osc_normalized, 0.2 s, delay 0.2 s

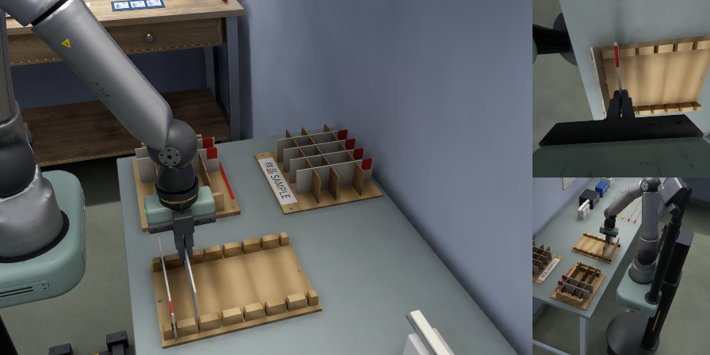R 327 -159 104, 0 -1 -100, 100 -1 0, 2. Base. Camera 274 -819 725, 24 78 -58, 96 -29 1

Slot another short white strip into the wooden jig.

[0.027, 0.168, 0.087, -0.009, -0.006, -0.211, 1.00, 0.000, 0.000, 0.000]
